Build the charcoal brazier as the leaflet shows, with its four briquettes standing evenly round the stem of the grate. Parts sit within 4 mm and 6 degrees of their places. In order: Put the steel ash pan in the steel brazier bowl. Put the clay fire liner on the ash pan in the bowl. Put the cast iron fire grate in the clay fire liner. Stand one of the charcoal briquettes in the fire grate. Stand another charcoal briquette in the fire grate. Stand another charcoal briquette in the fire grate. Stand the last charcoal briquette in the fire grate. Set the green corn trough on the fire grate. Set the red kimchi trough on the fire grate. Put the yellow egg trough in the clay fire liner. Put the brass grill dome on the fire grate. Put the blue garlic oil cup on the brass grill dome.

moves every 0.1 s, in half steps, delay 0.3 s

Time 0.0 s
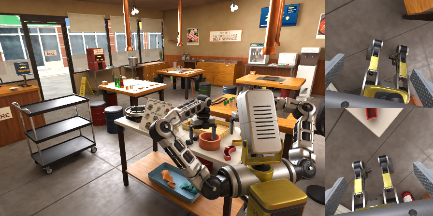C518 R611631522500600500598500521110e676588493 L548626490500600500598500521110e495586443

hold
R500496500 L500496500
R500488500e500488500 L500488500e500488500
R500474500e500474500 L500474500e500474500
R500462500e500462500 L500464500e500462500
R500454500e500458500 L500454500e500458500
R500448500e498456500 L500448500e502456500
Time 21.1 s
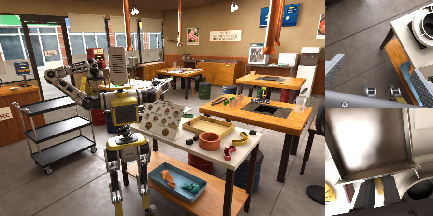C518 R474652753500600500454500411014e508590690 L365584659491587549598500517110e311552593

R399500485500434500500
R398502479500434500500
R401504476500432500500
R403506474500432500500
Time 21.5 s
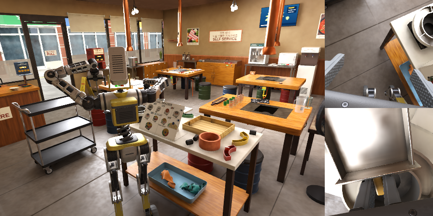C518 R455652751500600500498500400014e500589694 L365584659491587549598500517110e311552593

R412510472500438500500
R422512472500446500500
R436514473500454498500
R450518478500464498500
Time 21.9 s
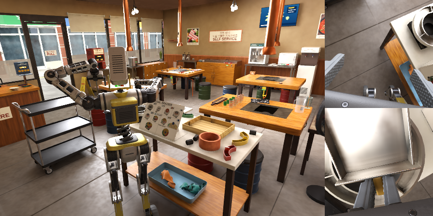C518 R431653745500600499551500414014e485591698 L365584659491587549598500517110e311552593

R467520484500476500500
R483518492500488500500
R493510496502494500500
R498502500
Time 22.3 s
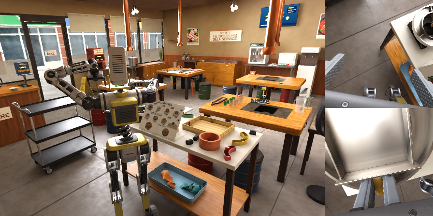C518 R420657741500600499573499431014e478593699 L365584659491587549598500517110e311552593

hold
hold
R492498488500500498500
R481500473e494486499
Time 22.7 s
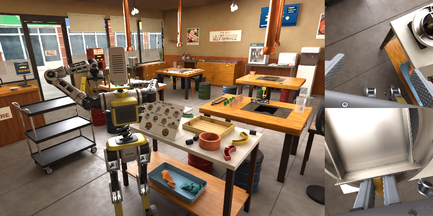C518 R419659740500600500575500433014e477594699 L365584659491587549598500517110e311552593

R463500453502496498500e490488500
R451500436502494498500e486490499
R438502418500494500500
R430502408500494500500
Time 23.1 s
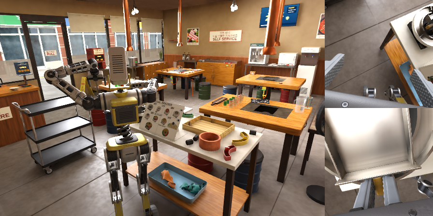C518 R416659737500600500575499433014e477593699 L365583659491587549598500517110e311552593

R427502404500492500500
R429502404500492500500
R431502407500494500500
R430504408500494498500
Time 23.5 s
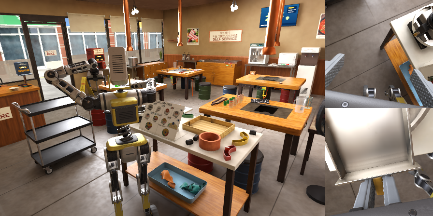C518 R403660719500600500578500437014e472591699 L365584659491587549598500517110e311552593

R432512411502494498500
R436524418502496500500
R452546442e446520486
R471568467e459532489
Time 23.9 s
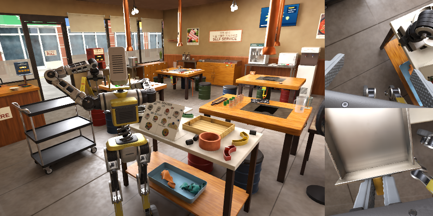C518 R388661699501600500581499441014e460591698 L365584659491587549598500517110e311552593

R489584487500500500500e475544494
R498588498e485550495
R511582513e502544498
R523570526e510536502
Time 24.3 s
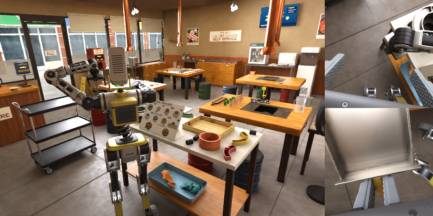C518 R379672688501600500581500442014e448596695 L365583659491587549598500517110e311552593

R532548538
R536526541
R529508533
R521502523
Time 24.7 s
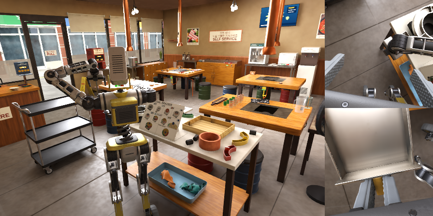C518 R383690692501600500582500442014e449607695 L365584659491587549598500517110e311553593

hold
R503498505
hold
hold
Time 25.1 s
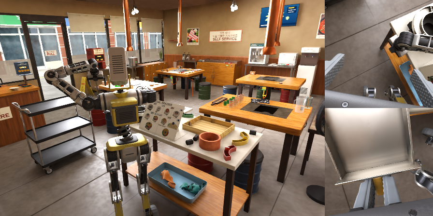C518 R387691698500600500581500442014e453607696 L365584659491587549598500517110e311553593

R502498502
R505498505
R506498508
R508498508
R509498506
R508500500
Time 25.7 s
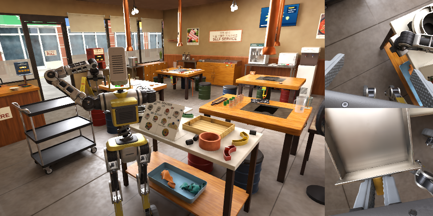C518 R388691698500600500581500442014e453607696 L365584659491587549598500517110e311553593

R509500496
R509498496
R508498500
R505500505
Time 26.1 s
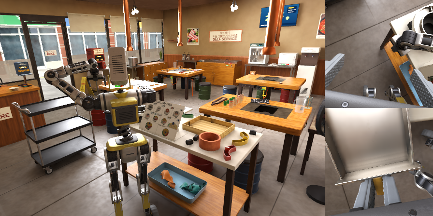C518 R390691699500600500581500442014e455607697 L365584659491587549598500517110e311553593

R502500509500504500500
R502498511500506500500
R502498511500506500500
R500498510502506498500
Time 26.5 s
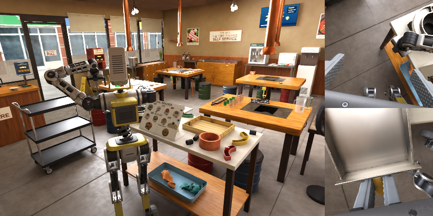C518 R391691699500600500582500442014e456606697 L365584659491587549598500517110e311553593

R500500508
hold
R500498500500502500500
hold
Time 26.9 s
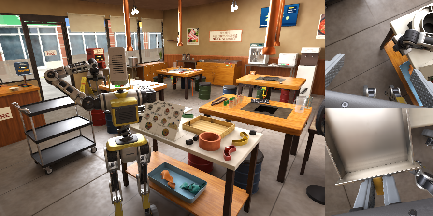C518 R391691702500600500580500440014e456607697 L365584659491587549598500517110e311553593

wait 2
R502500511500506500500
R503500523500512500500
R511500535500512500500
R519500541502508498500
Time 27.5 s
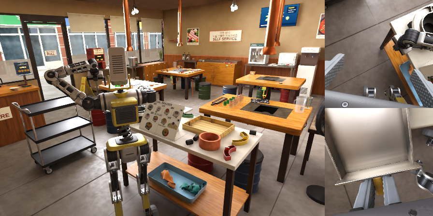C518 R391691702500600500579500439014e457607697 L365584659491587549598500517110e311553593

R527500543502504498500
R532502540
R531502536
R526500530
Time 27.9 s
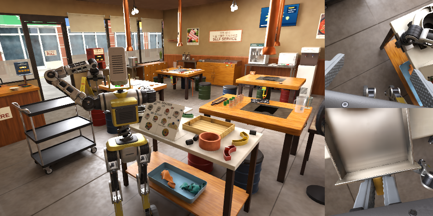C518 R393692708500600500575500434014e458607697 L365584659491587549598500517110e311553593

R519500523
R515500516
hold
R502498502
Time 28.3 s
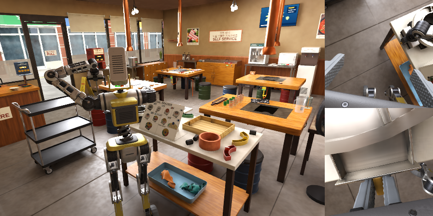C518 R399692716500600500575500434014e463608698 L365584659491587549598500517110e311553593

hold
hold
R500500500500500500510
hold
hold
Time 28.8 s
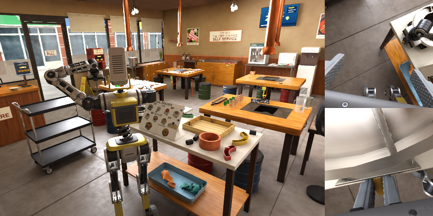C518 R401692718500600500575500434014e464608698 L365584659491587549598500517110e311553593

R500500500500500500500
R500500500502500498500
R498500498505500495500
R497500497515500487500
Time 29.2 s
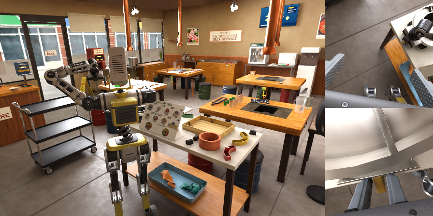C518 R401692718500600500575500434024e464608698 L365584659491587549598500517110e311553593

R498500500526500477500
R500498500531500470500
R502498500534500469500
R502496502535500471500
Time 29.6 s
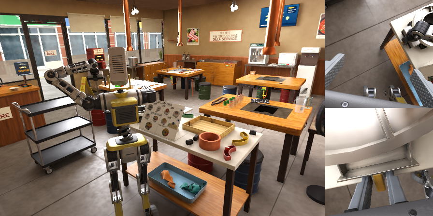C518 R401692718509599511575500434024e459606698 L365584659491587549598500517110e311553593

R502494502533500473500
R500496502528500474500
R500496500526500477500
R503498503520500482500
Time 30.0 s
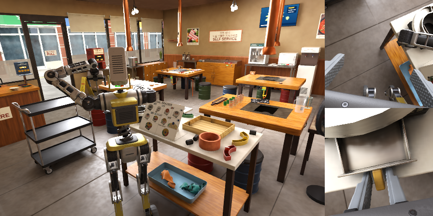C518 R401692718528591532575500434024e449604695 L365584659491587549598500517110e311553593

R510496510513498489500e491514494
R516498518508500494500e508512502
R523500524
R524502528
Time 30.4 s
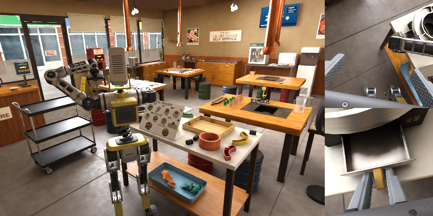C518 R402691719541578547575500434024e438607690 L365583659491587549598500517110e311552593

R522500528
R524500528
R524500528
R522500528
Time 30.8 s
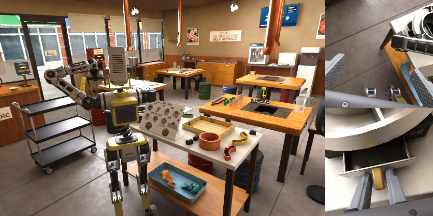C518 R407691725542577548575500434024e442607692 L365584659491587549598500517110e311552593

R521500525
R518500520
R515500516e517504506
R510500508e513508505
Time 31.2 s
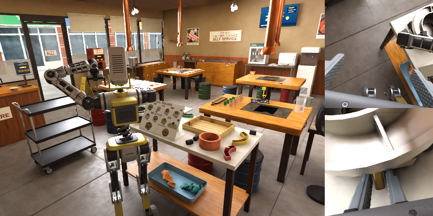C518 R411691730542577548575500434024e446606694 L365584659491587549598500517110e311552593

R505500503
hold
hold
R498490498
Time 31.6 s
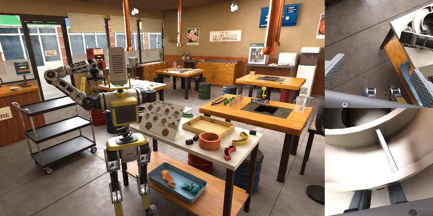C518 R413691732542577548575500434024e448607694 L365584659491587549598500517110e311552593

R490474490
R475456474
R468438462
R474412468498496500500
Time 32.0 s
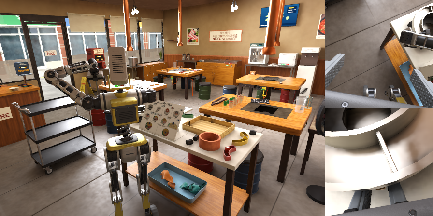C518 R413689732542577548575500434024e448607695 L365584659491587549598500517110e311552593

R487392477498494502500 L500500502500500500460
R500382482493490505500 L499498512498502500460
R506380481490482508500 L498498526494504499460
R513378480486474509500 L495510548488508497460
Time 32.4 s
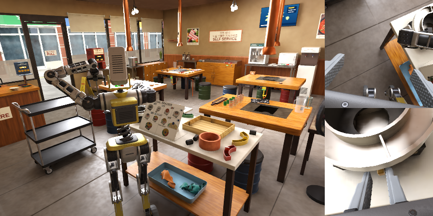C518 R408674725541577548576500435024e447598695 L365584659491587549598500517110e311552593

R516380475484470509500 L495526569484510498466
R517382469479466510500 L491544586480512498500
R520384464475462509500 L489558596478514499500e517512580
R523386460474458508500 L488566600478516499500e522516583
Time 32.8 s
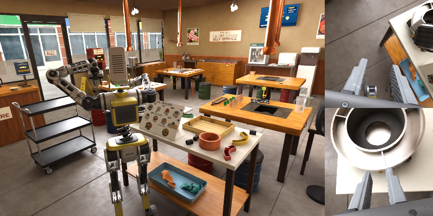C518 R410644720527584547587500450024e464577695 L364586668495590543599500512034e312553601

R524388456470454508500 L490570598480516500500e526524586
R527388453468452505500 L489576594480516500500e530534587
R530390449467450503500 L490580592482514500500e536538586
R530400449465450500500 L488582590481514502500
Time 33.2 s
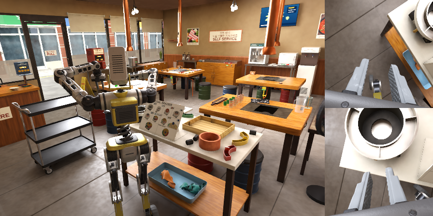C518 R414620711508593535598500479024e482567692 L362599689500596527600500501034e317557619

R529412453468452497500 L489586586481514502500
R525430461472460496500e509478486 L490592580483512502500
R520448468479468495500e506472483 L490596572485510503500
R515468477484478496500e503478486 L491592557489510502500
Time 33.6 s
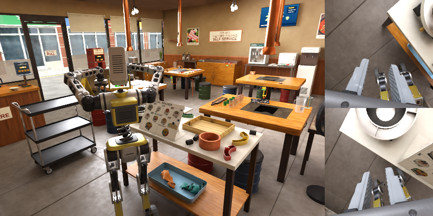C518 R421598701498599514599500515024e491564688 L359617708501599511600500490034e325567638

R509484486490486498500e502486490 L494588544491508502500
R506494493495492497500 L495576532
L498562520498502502500
L498544510
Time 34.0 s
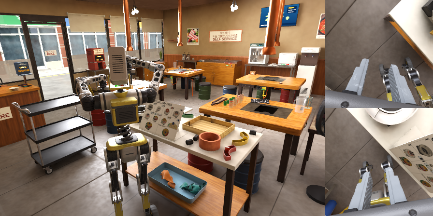C518 R424590695499600502595500533024e492559685 L358637721501600501599500483034e336580651

L499530504
L502514500
hold
L500500500
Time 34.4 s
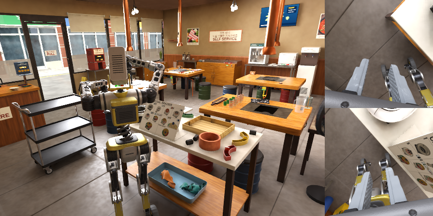C518 R424590695500600501594500534024e492559685 L357647724500600500598500483034e339586654

hold
hold
B500500497
B500500493
B500500487
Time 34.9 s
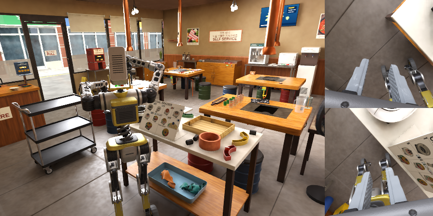C518 R424590695500600501594500534024e492559685 L357648724500600500598500483034e339587654

B500500482
B500500476
L502500500 B500500471
B500500465
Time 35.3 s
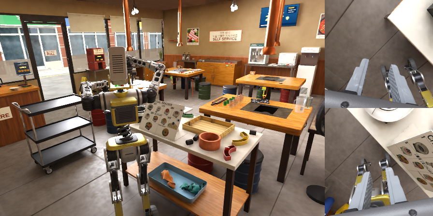C518 R428590695500600501595500531024e495559682 L362648726500600500598500479034e341587657

R502500500 B500500461
B500500456
B500500451
L502500500 B500500447
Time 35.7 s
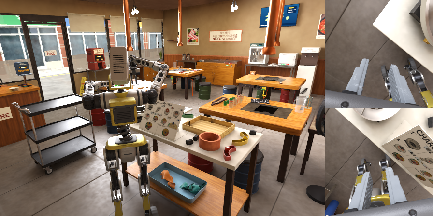C518 R438590694500600501598500521024e503559675 L376648732500600500595500470034e348587665

L502500500500502500500 B500500443
B500500439
R500500500500502500500 B500500435
B500500431
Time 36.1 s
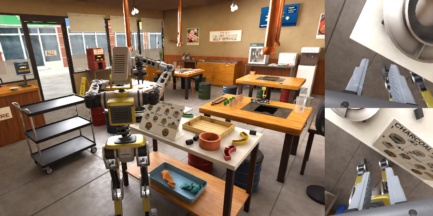C518 R453590691500600501600500506024e515559662 L398648738500600500589500455034e360587676

B500500428
R502498498 B500500425
B500500422
B500500420
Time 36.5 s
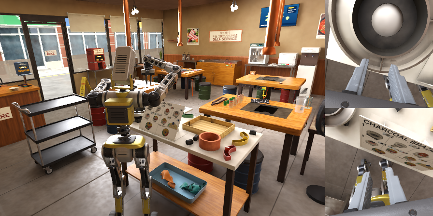C518 R473590683500600501599500484024e527559642 L428648740500600500578500437034e379587688

L502498500 B500500418
B500500416
B500500414
B500500413
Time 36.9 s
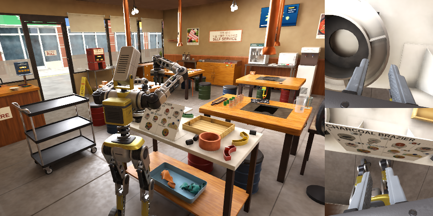C518 R490590672500600501593500464024e534559623 L458648737500600500563500423034e396587695

B500500413
B500500413
B500500413
B500500413
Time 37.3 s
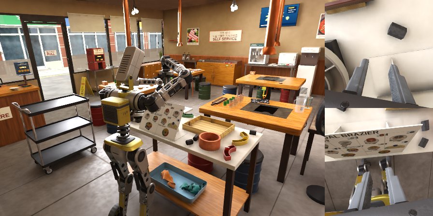C518 R508590652501600500581500442024e538559595 L493648724500600500541500409034e423587699

B500500413
B500500414
B500500416
B500500418
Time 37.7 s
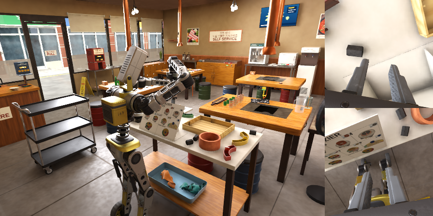C518 R521590626501600500561500421024e532559559 L528648698500600500513500401034e456587694

B500500419
B500500421
B500500424
B500500428
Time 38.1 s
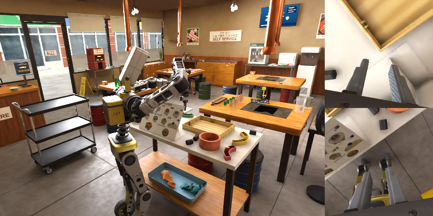C518 R526590601501600500539500408024e520559533 L551648670500600500488500401034e480587683

R500500502 B500500431
B500500434
B500500437
B500500441
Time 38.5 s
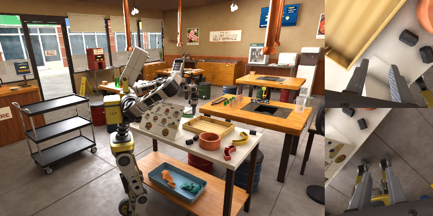C518 R525590579501600500518500402024e505559514 L564648641500600500467500406034e498587669

L500500502 B500500446
B500500451
L500500502 B500500455
B500500459
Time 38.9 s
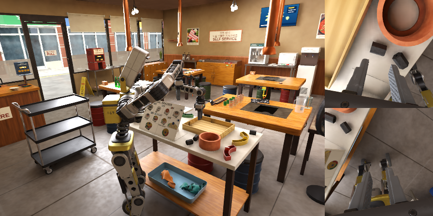C518 R521590562501600500501500400024e489559501 L570648615500600500451500413034e510587655

B500500464
B500500470
R500500502 B500500475
L500500502 B500500480
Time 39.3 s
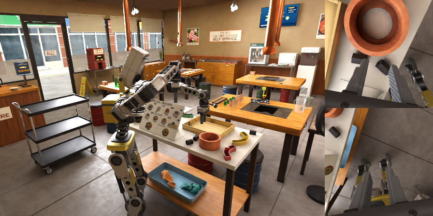C518 R516590550501600500488500401024e477559494 L572648597500600500440500420034e517587644

B500500486
R502500502500498500500 L500500502500498500500 B500500491
hold
hold
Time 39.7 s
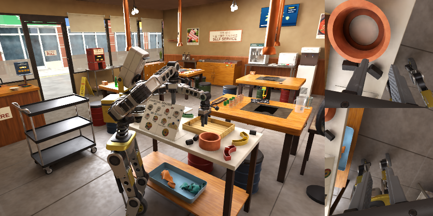C518 R513590545501600500482500402024e471559491 L571648589500600500435500424034e520587639

hold
L501512494
L503524486500502500500
L502538480500504500500
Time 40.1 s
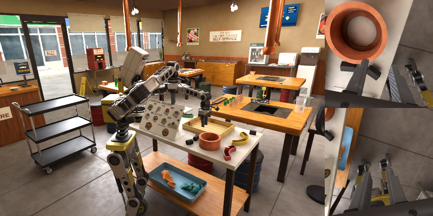C518 R513590544501600500482500402024e471559491 L571648588500600500436500424034e521587638

L504546482500504500500
L503542488
L501530494
hold
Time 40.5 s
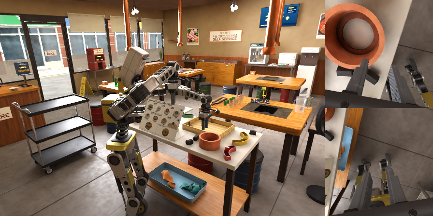C518 R513590544501600500482500402024e471559491 L572655584500600500434500425034e521592634

L500504498
hold
L500500500
L500502502
